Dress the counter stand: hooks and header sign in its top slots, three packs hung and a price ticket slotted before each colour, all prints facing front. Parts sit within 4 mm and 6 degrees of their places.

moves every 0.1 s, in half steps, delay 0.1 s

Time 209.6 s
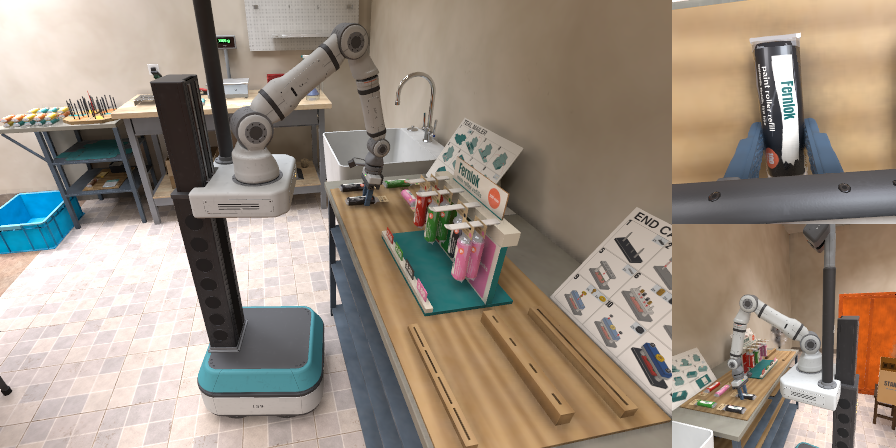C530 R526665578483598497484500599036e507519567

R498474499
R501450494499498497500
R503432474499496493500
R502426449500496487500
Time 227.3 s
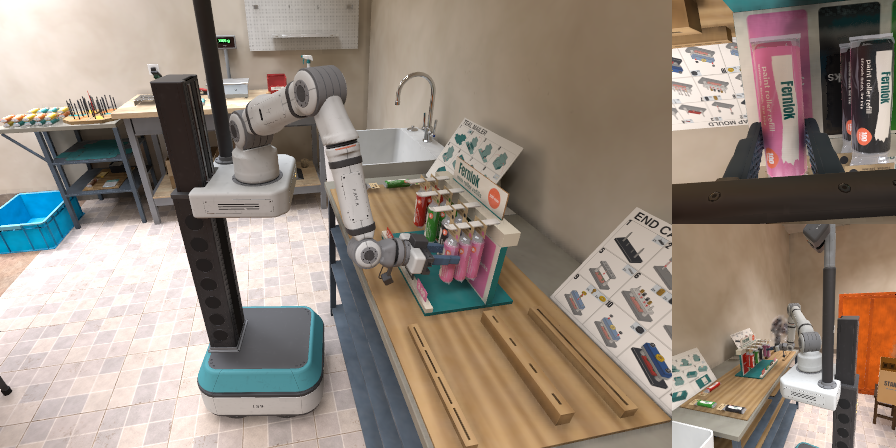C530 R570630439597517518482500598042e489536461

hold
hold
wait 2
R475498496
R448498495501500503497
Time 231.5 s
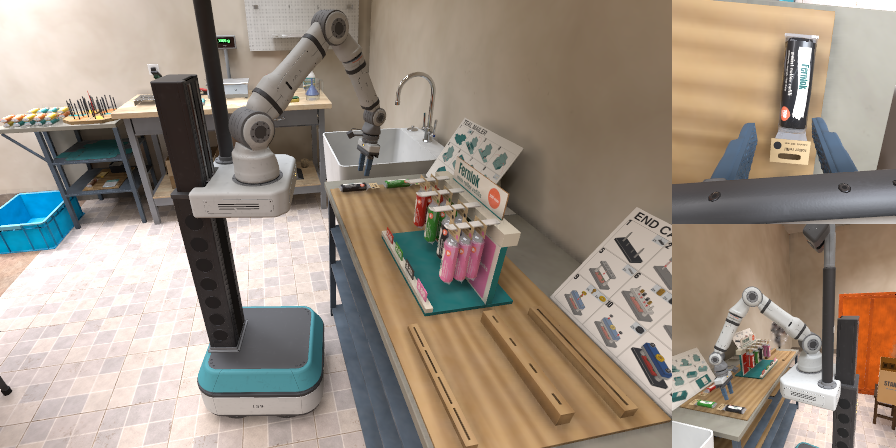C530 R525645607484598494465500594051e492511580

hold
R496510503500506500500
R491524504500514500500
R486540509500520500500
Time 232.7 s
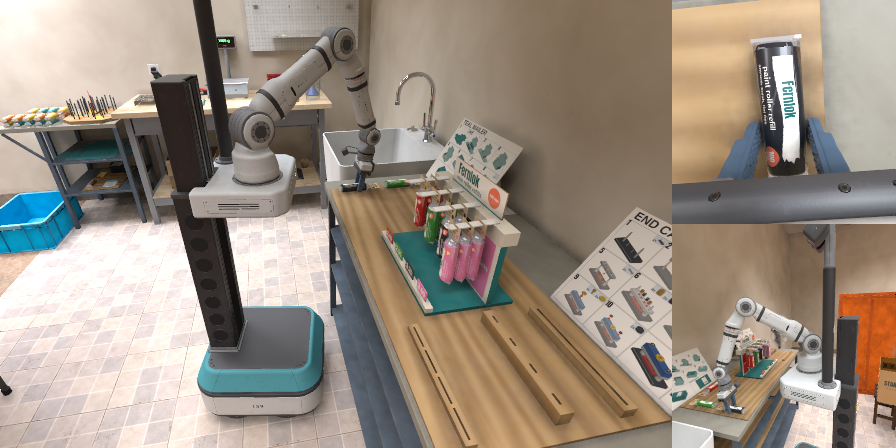C530 R520665609482598497482500598043e498523586

hold
R500498500500500500496
hold
R500500500500500500496
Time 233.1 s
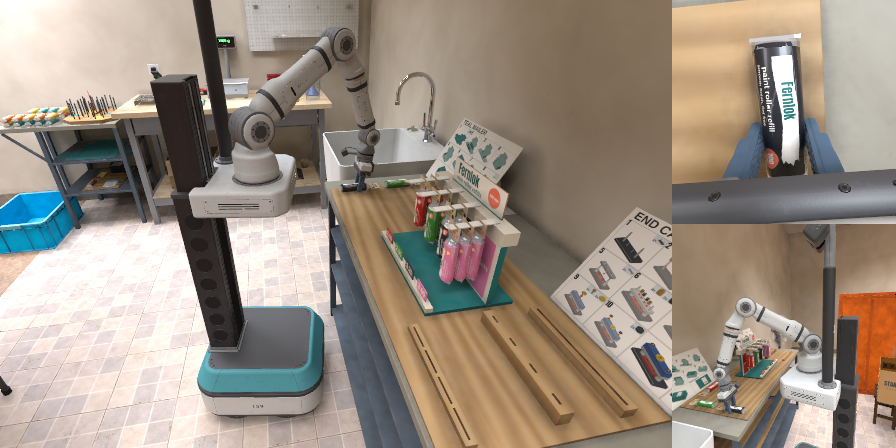C530 R520665609483598497482500598037e498523587

hold
R498498499500500500496
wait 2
R500500500
R501488498
R501464498
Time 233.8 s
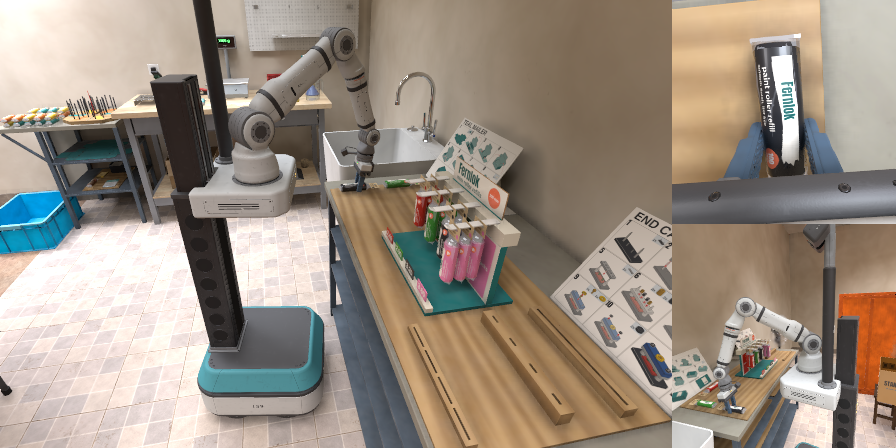C530 R520665609483598497482500598036e498523587

R501440485499498497500
R505428462500494491500
R511440433501490485500
R515464408501486480500
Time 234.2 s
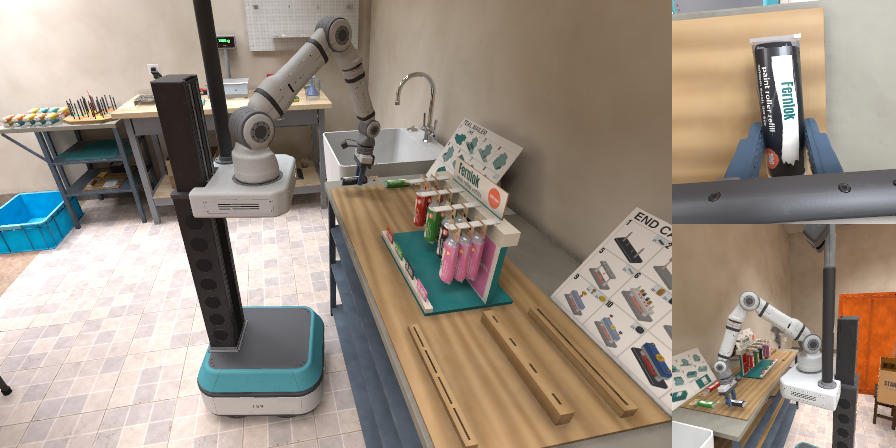C530 R521654606486599497480500598036e494514581

R517486393501486478500
R517494389503488477500
R515496388505490478500
R518496387507494479500
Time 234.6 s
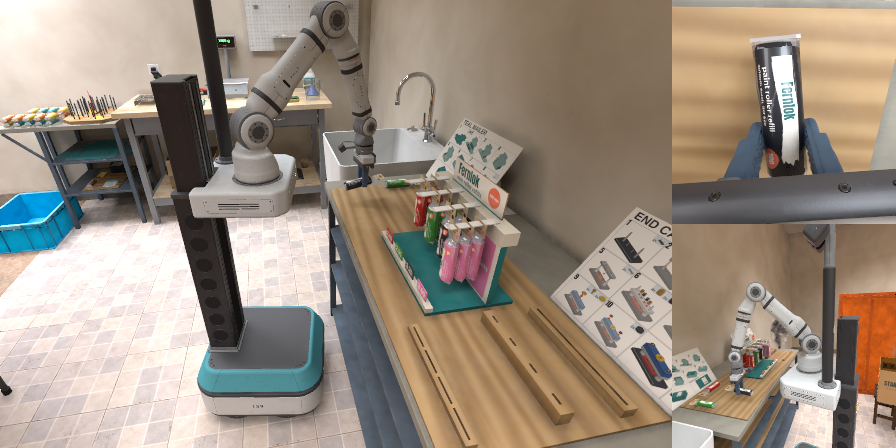C530 R524649585501600498471502596036e492504568

R519496390509496480500
R519496390510498481500
R519492390513502480500
R519490388514506478500
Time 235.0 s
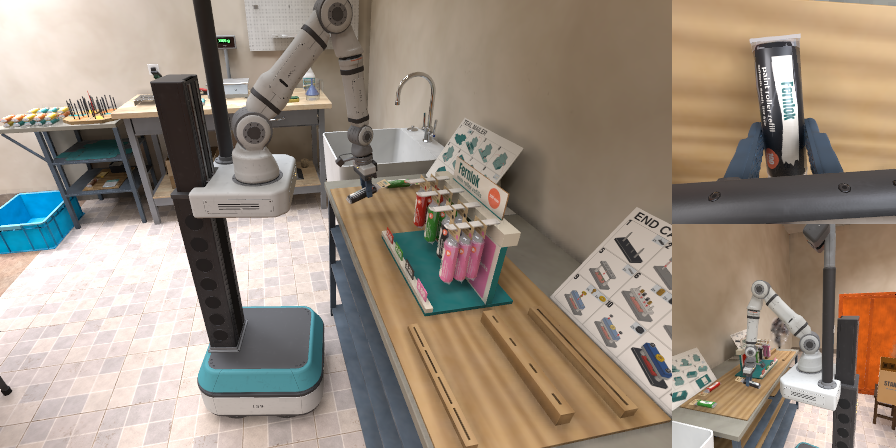C530 R527649561516599505468500595036e495501552

R519492388515508476500
R520492391516510475500
R520490391517512473500
R520486391515514472500
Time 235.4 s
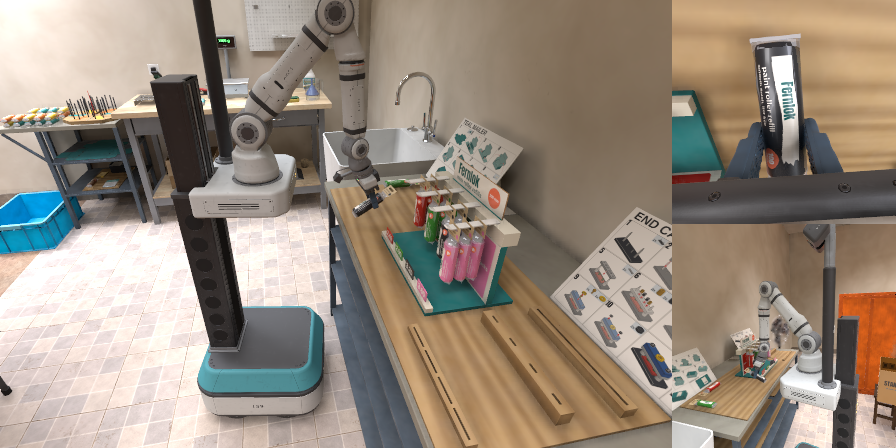C530 R531647538533593515472494596036e497500530

R520482391514514469500
R523476394514514466500
R524472397510514465500
R525468400508514464500
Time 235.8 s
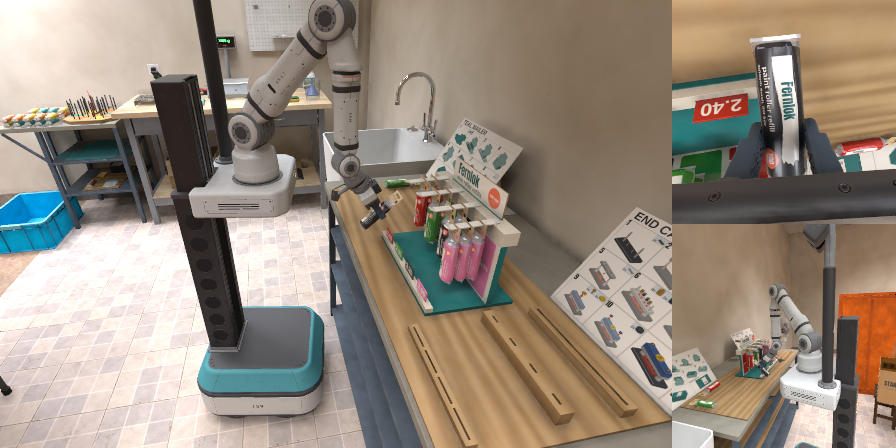C530 R535644515554581521480488597036e495503506

R524468401506512463500
R523466403506510463500
R523466403505508462500
R522466405501506460500
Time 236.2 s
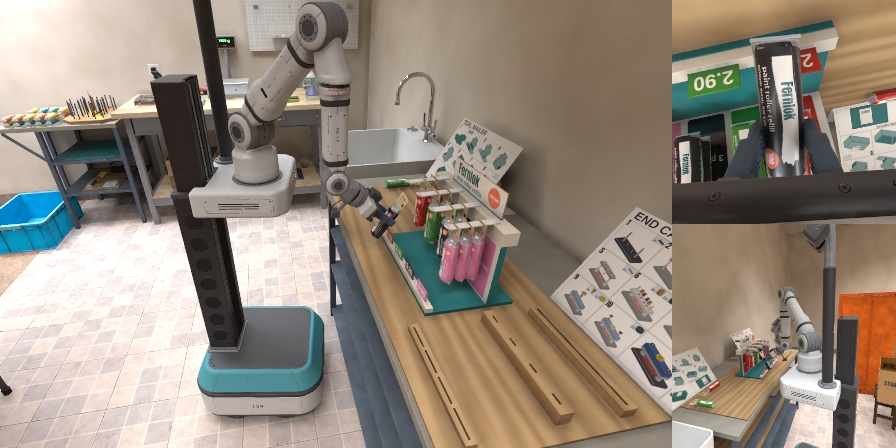C530 R540637494576562519485488598036e489507488

R522468405499504459500
R523472406499502461500
R527476408496500461500
R532482411494498460500
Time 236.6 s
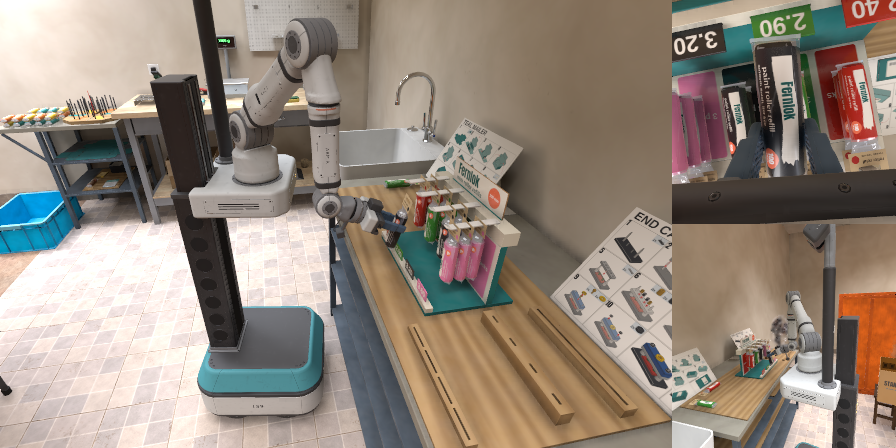C530 R544630474591538517485492598036e483515473

R540490431494498469500
R548500462496498482500
R541502491498500492500
R522500501
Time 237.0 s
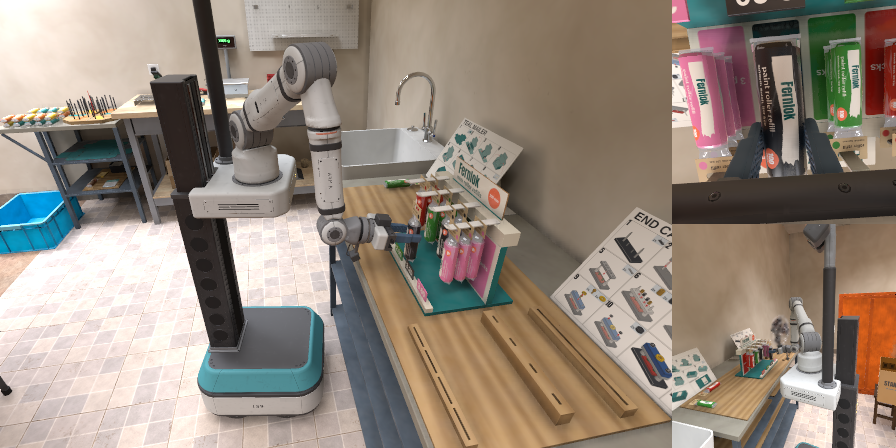C530 R552628459597519518482499598036e484526465

R504500500
hold
hold
R508500502
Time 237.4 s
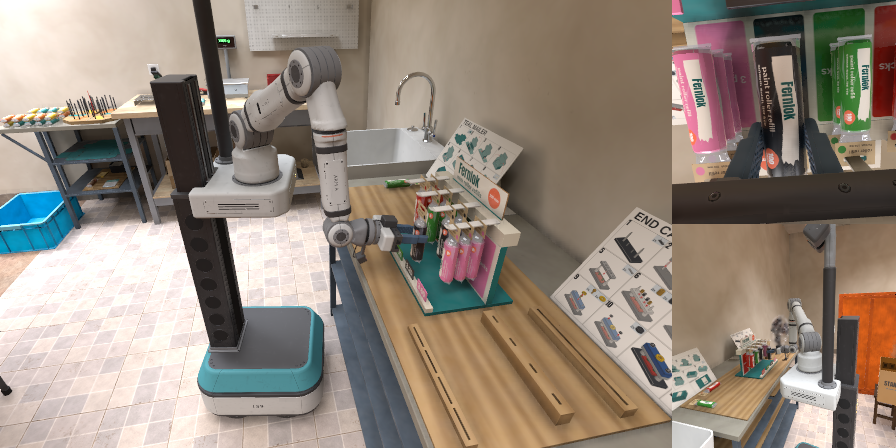C530 R555628459597517518482500598036e486527465

R516500504
R522502505
R522502505
R520502504
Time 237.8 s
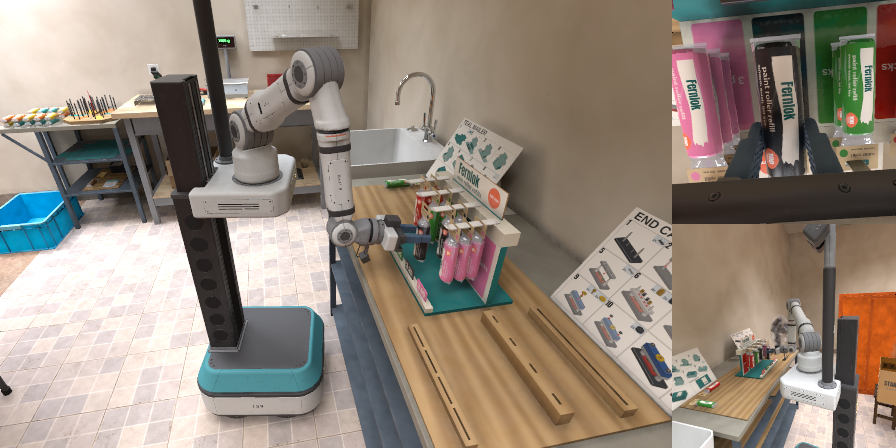C530 R558629460597517518482500598036e488528466

R519504503
R517506502
R517506502
R518502505
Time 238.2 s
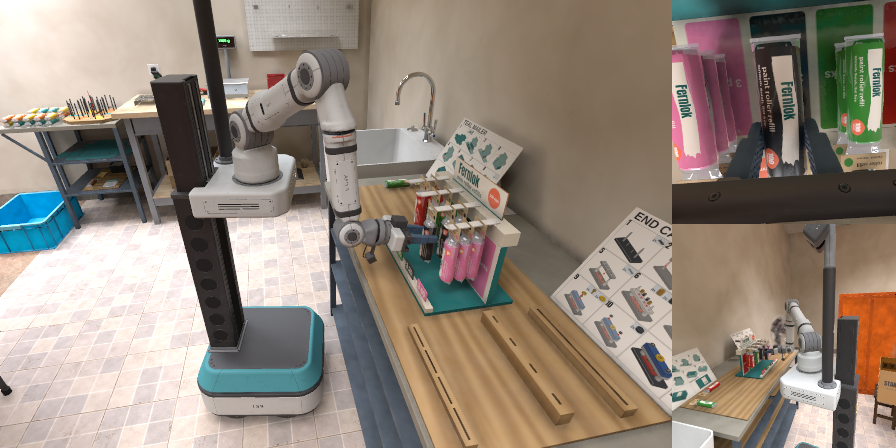C530 R562630460597517518482500598036e490529468

R520500506
R514500503
R507502499
hold
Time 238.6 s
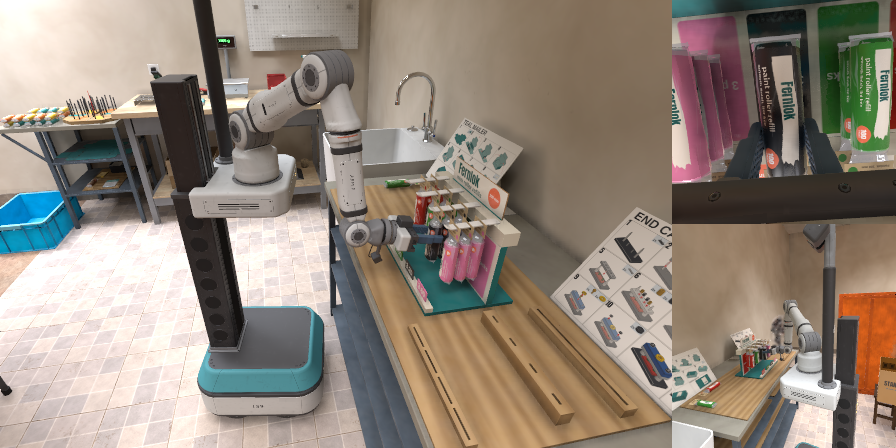C530 R566630461597517518482500598036e493530469

hold
hold
R499498502500500500518
hold
R500500500
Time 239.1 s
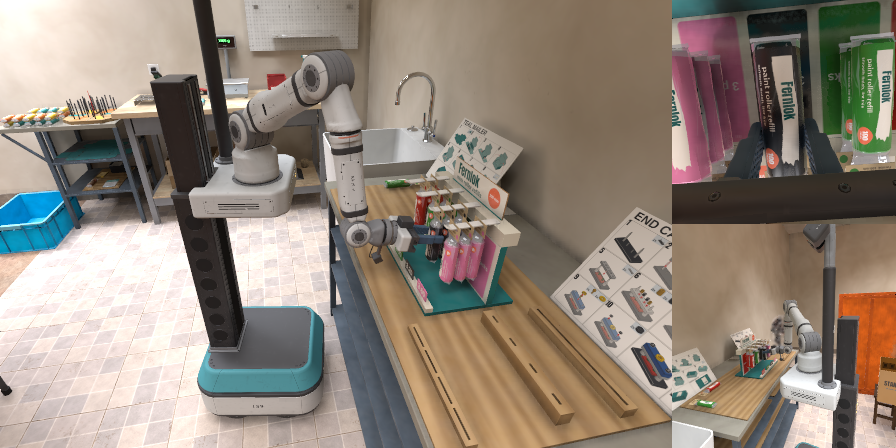C530 R566630461597517518482500598039e493530469

hold
hold
hold
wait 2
R475498496
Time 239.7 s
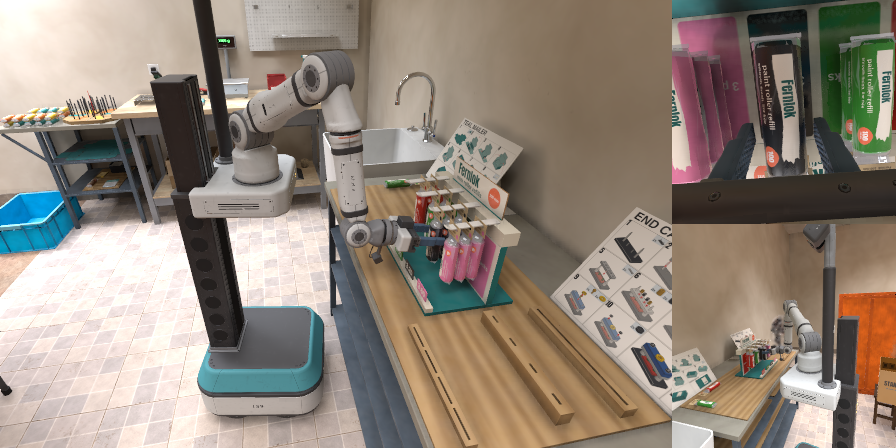C530 R566630461597517518482500598054e493530469

R450492496499500502497
R433476510493500508500
R434462530484498517500
R453450554475498521500
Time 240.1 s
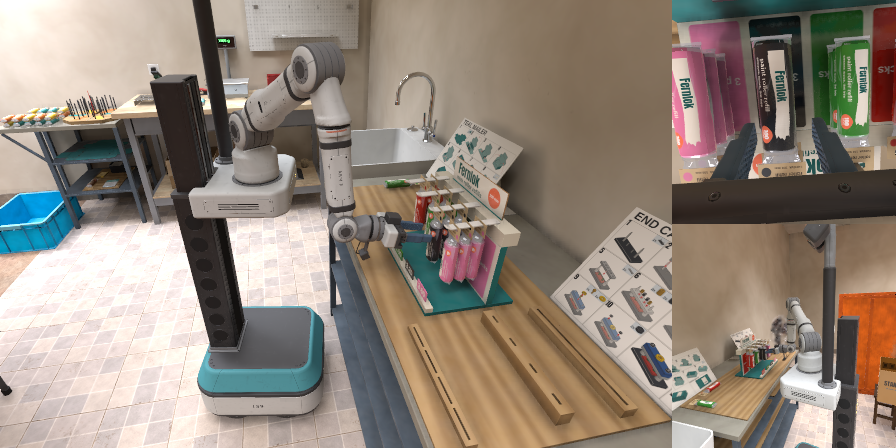C530 R556627462596522517482502598051e488525468

R475444568472498523500
R487442575469496524500
R487442575466492520500
R485440574465490518500
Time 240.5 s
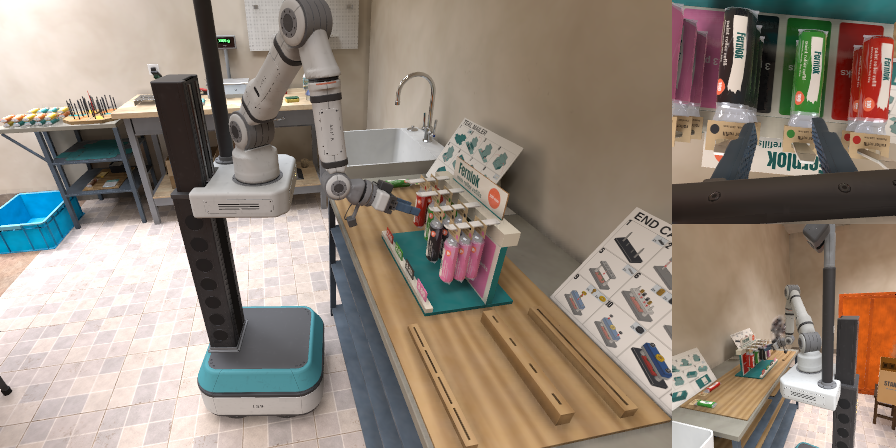C530 R550615476591541512478520596051e481504484

R488440573465490518500
R492444578466488516500
R496452580467486514500
R505468580469484515500
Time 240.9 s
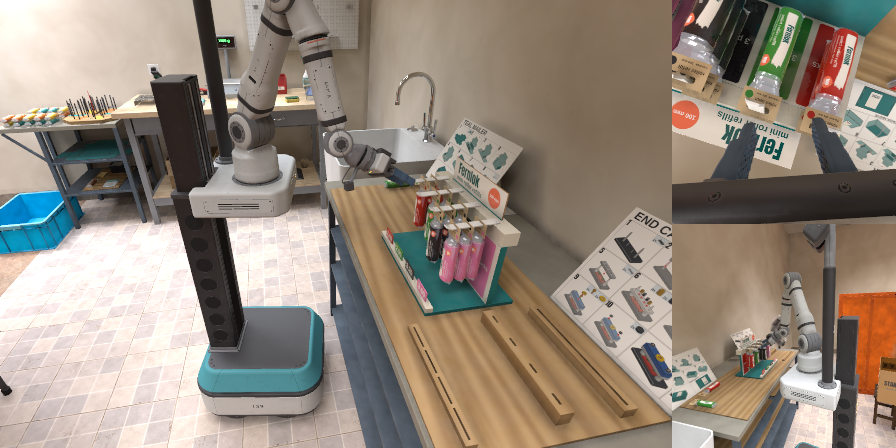C530 R548603492584554507467540586051e470488507

R515484583470480518500
R529502586473478520500
R538516586475478521500
R542528586477478522500
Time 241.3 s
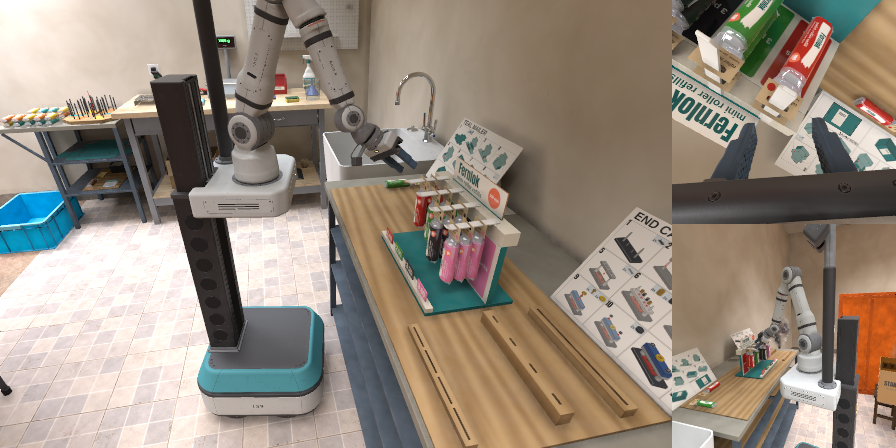C530 R552601510575566506450551570051e463482522

R546536588478478524500
R549540590480478525500
R551540591480478525500
R549542590478480524500
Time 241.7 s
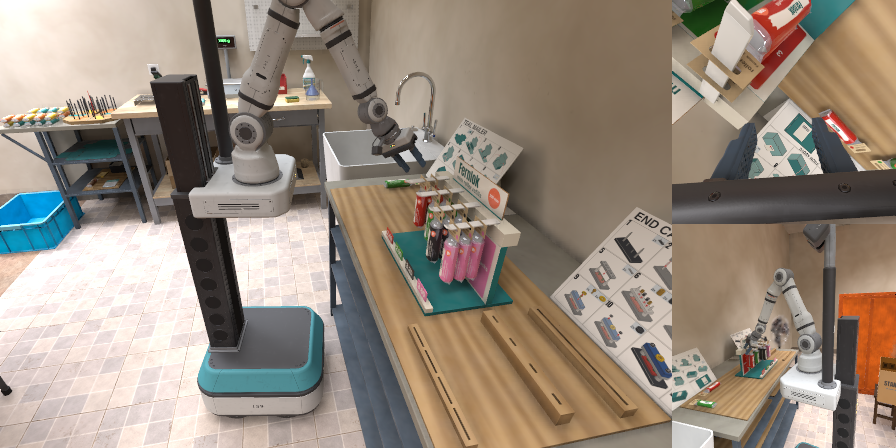C530 R563609529561579505431550552051e472485529

R548542587478480524500
R547544586480480524500
R545544585480480525500
R541544581481478526500
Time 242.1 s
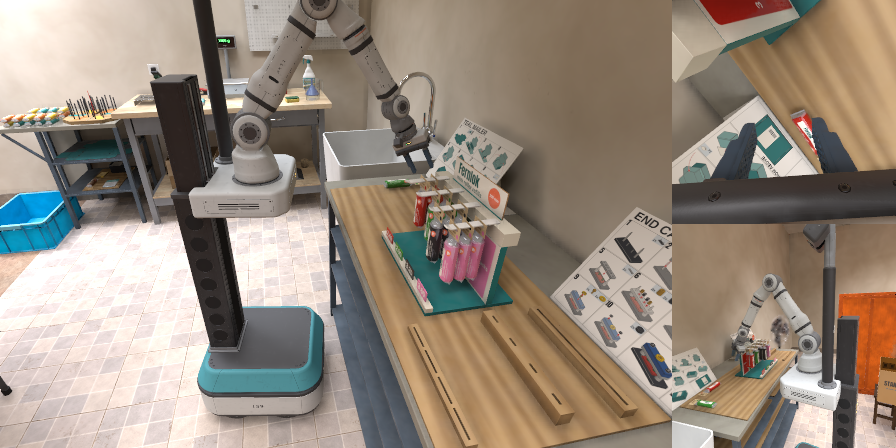C530 R573618547545589500416543534051e486492539

R540544578481478526500
R540544574483478527500
R540544574485478528500
R540546578488476527500
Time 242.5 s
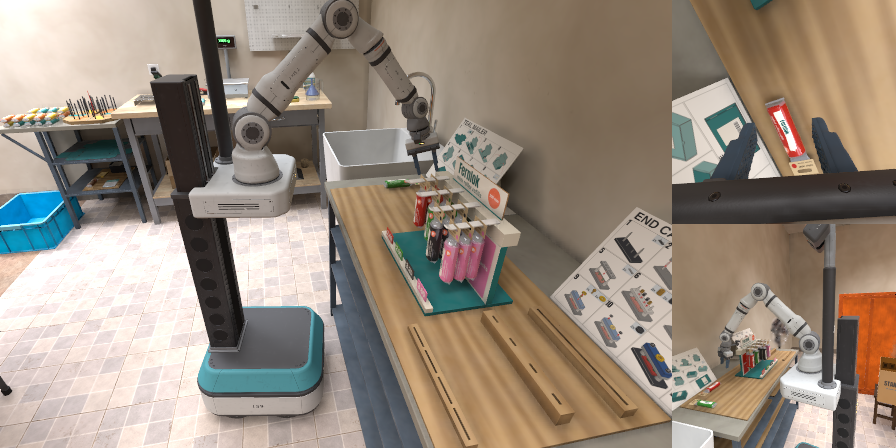C530 R582627564527596493405527514051e499504550

R541548581489476528500
R542550582492476527500
R540550578496476525500
R530548559499482518500
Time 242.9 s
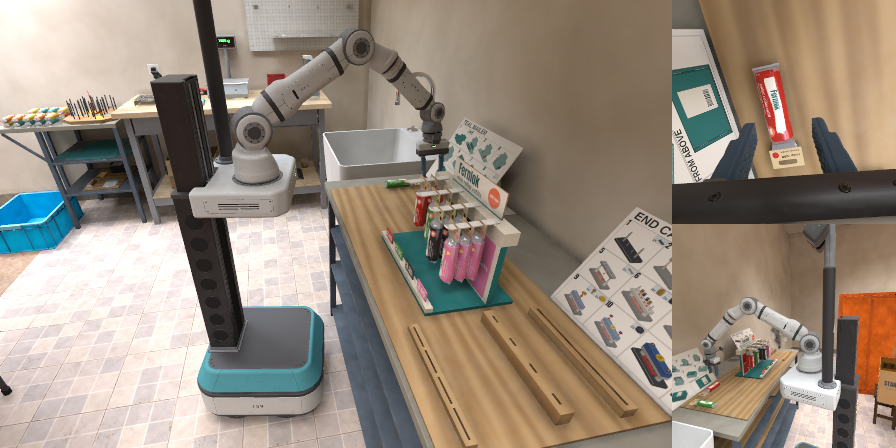C530 R590638581508599489400507496051e512523561

R520542535501490510500
R510526515503496504500
R503508504502498501500
hold
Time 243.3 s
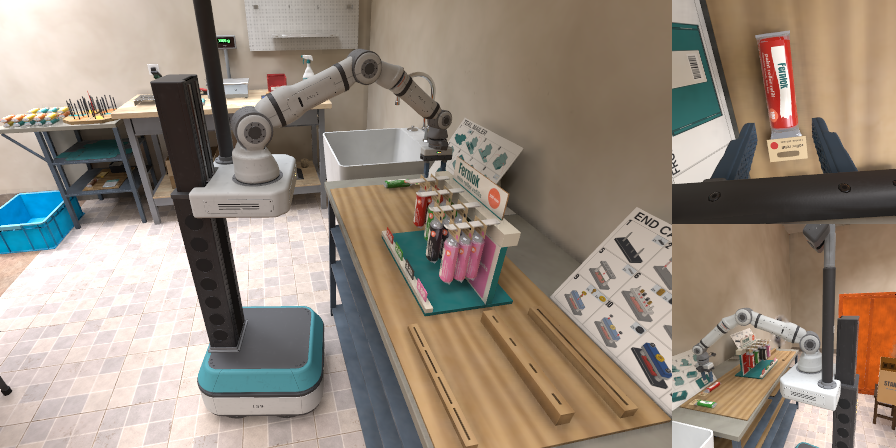C530 R594645587501599490401500489051e519538566

hold
hold
hold
R502522496500498500500
R504548493500496500500
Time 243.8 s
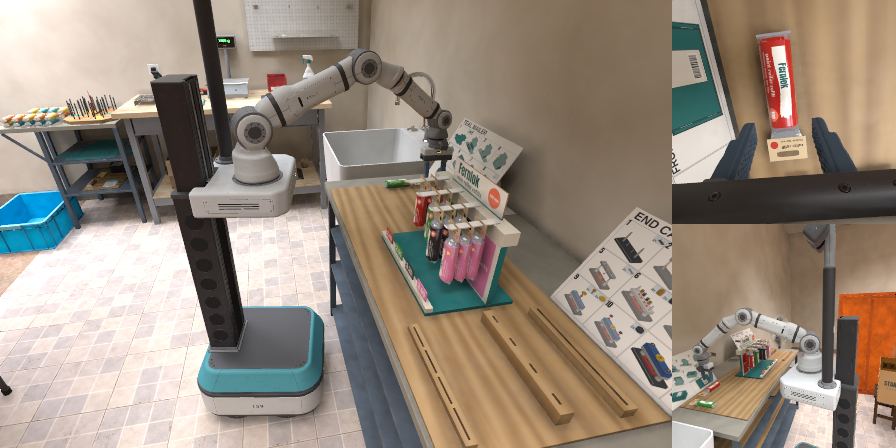C530 R594645587501599490401500488051e519537566

R505570491500496500500
R505572491498496499496
R501566494
R502552496
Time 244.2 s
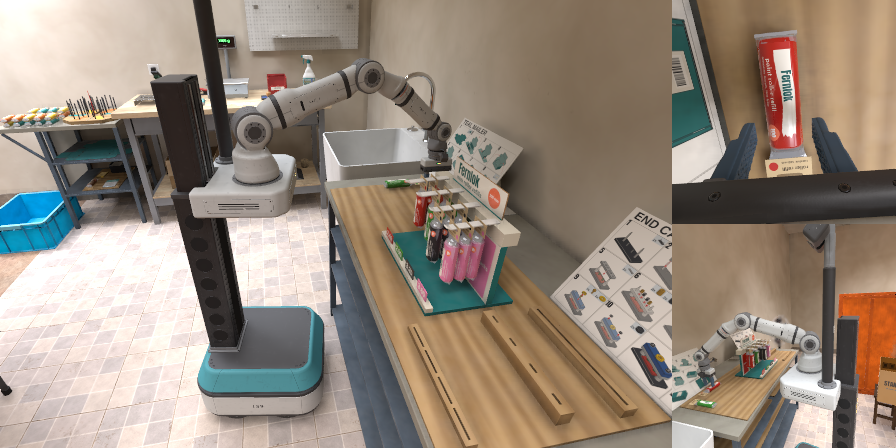C530 R595658586501599489401500486051e522546566

R500530496
R499512497501500498496
hold
R500500500500500500496
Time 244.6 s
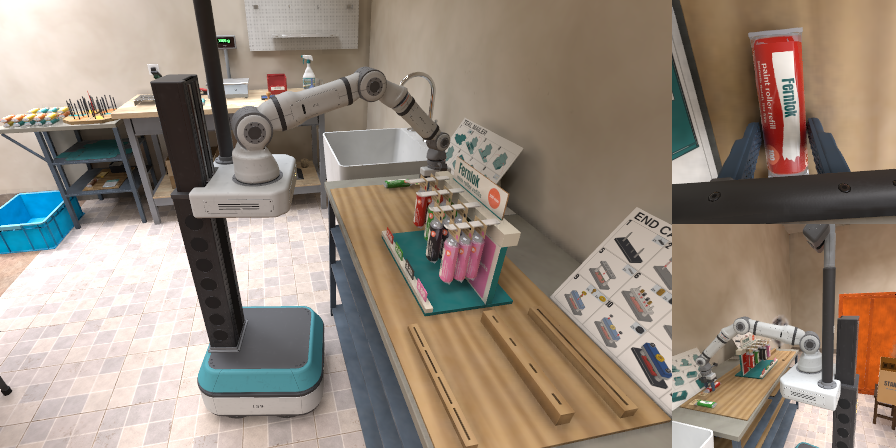C530 R595665585502599489401500485043e523551567

hold
R500500500500500500496
hold
R500498500500500500496
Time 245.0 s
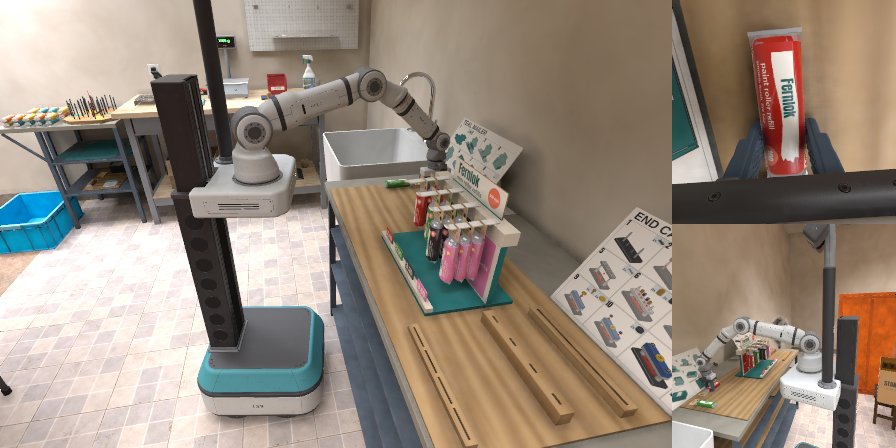C530 R595665585502599489401500485037e523551567

hold
R498498499500500500496
hold
hold
R500476500
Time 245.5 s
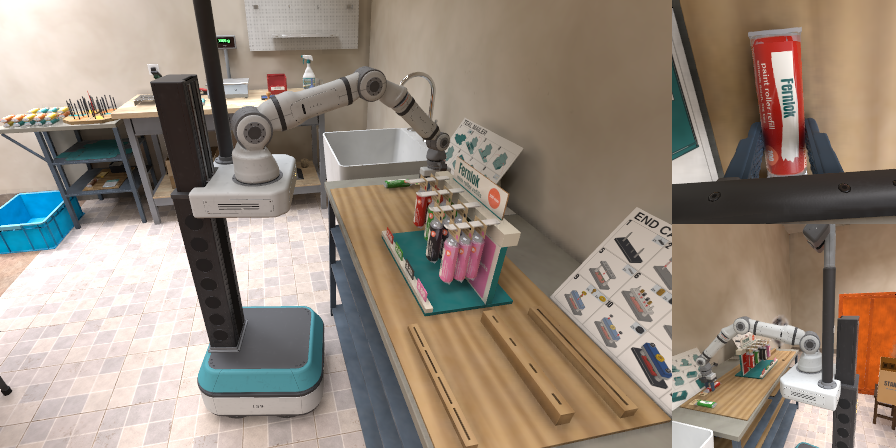C530 R595665585502599489401500485036e523550567

R496450500
R487424495501502494500
R475414491503502486500
R462416486506502476500
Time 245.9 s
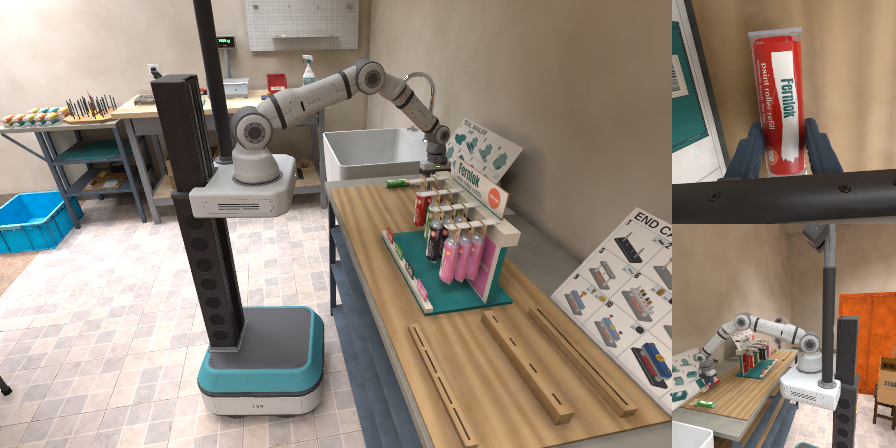C530 R594656585504599490401502486036e521542566

R450428482510502469500
R447438480515502467500
R446446482519502469500
R446452482522504471500
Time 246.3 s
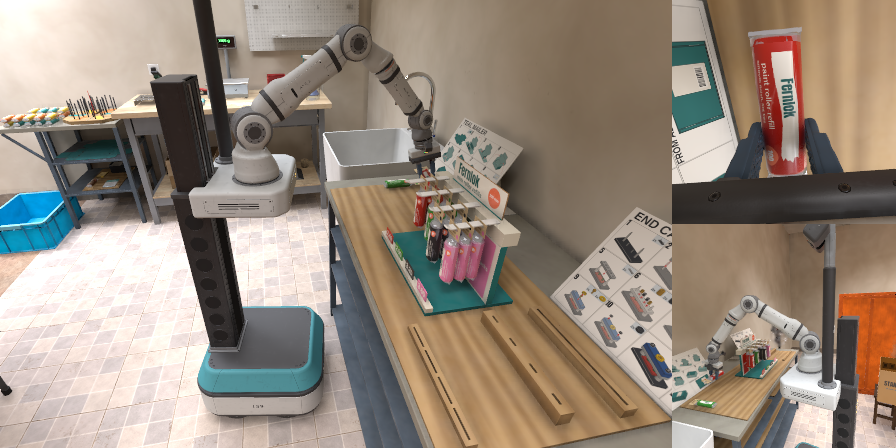C530 R585640581524597497404524488036e508517561

R448454483524504472500
R450454482528504474500
R451456481531504476500
R454462475532506479500
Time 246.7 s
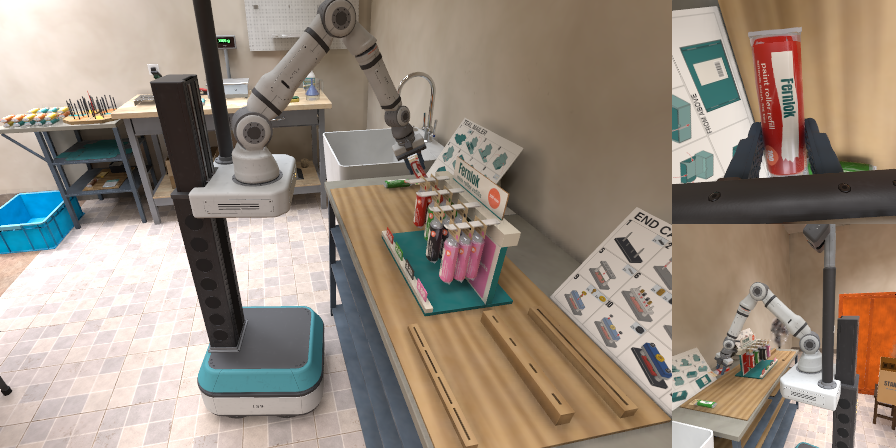C530 R574630578544589512411545497036e496502554

R454470471533508481500
R459476462534510484500
R461480454534512487500
R467486444533516490500
